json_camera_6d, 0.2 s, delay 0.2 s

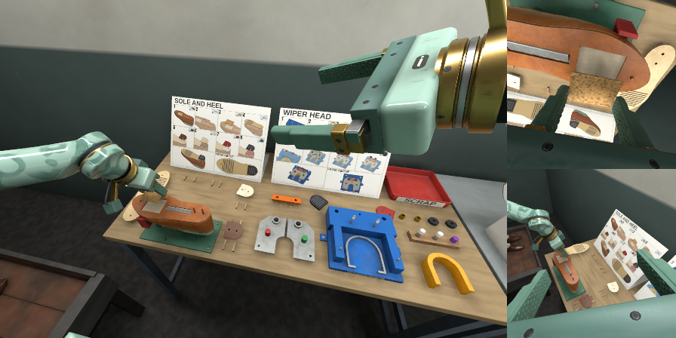R 67 -81 246, -68 -14 72, 56 -73 39, 110. L -292 62 585, 8 42 90, -98 -14 15, 57. Base. Head 11 44. Camera 1428, 0 -72 -69
{"right": {"position": [0.067, -0.081, 0.246], "rotation": [-0.471, -0.666, -0.579, 0.561, -0.732, 0.386], "gripper": 0.110}, "left": {"position": [-0.292, 0.062, 0.585], "rotation": [-0.187, 0.895, -0.406, -0.980, -0.138, 0.147], "gripper": 0.057}, "base": [0.000, 0.000, 0.000], "head": [0.192, 0.762]}

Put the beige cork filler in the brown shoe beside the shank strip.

{"right": {"position": [0.067, -0.081, 0.246], "rotation": [-0.471, -0.665, -0.579, 0.561, -0.732, 0.385], "gripper": 0.110}, "left": {"position": [-0.296, 0.081, 0.590], "rotation": [-0.187, 0.895, -0.405, -0.979, -0.139, 0.147], "gripper": 0.047}, "base": [0.000, 0.000, 0.000], "head": [0.192, 0.762]}
